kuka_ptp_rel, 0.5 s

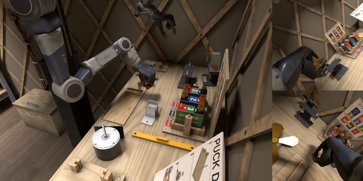R joints -14 9 -56 94 -24 -80 61, 322 97 72, -1 0 -100, 98 18 -1, 7, tips 15 31 124, 15 60 125, 6 45 63, -10 42 57, -22 41 51. L joints 20 99 131 116 -59 -115 -164, 364 346 260, 48 -21 -85, -78 35 -52, 31, tips 15 -15 125, 15 -78 125, 6 -43 74, -10 -41 66, -22 -39 59. Torso joints 711. Base. Camera 579 -625 574, -34 75 -57, 92 38 -5

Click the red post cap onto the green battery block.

R: PTP_REL {A1 12.75, A2 0.86, A3 9.04, A4 6.06, A5 9.07, A6 2.59, A7 -22.02}
R: GRIP(0.0)
R: SET_ring({ring_x -0.1, ring_y 1.1, ring_z -1.0})
L: GRIP(30.3)
